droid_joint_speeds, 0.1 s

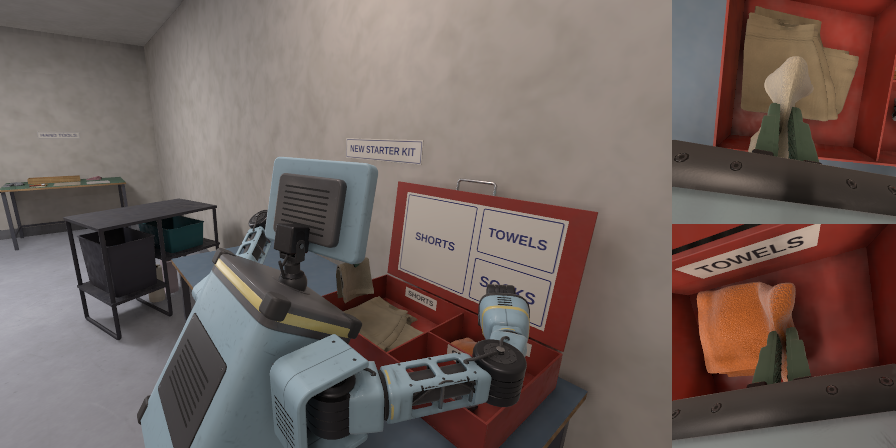R joints 122 30 -87 64 82 -75 -147, 718 -228 934, 34 8 -94, 4 -100 -8, 8. L joints 153 49 -91 114 97 -92 -118, 498 219 1112, 41 -1 -91, -5 -100 -1, 11. Torso joints 362. Base. Camera -223 -668 1561, 56 78 -26, 81 -58 1

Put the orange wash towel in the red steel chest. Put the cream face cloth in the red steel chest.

[-0.04, 0.08, -0.24, 0.06, 0.04, 0.19, -0.01, 0.96, -0.07, 0.02, -0.04, 0.05, -0.05, 0.06, 0.02, 0.94, 0.031, 0.000, 0.000, 0.00]
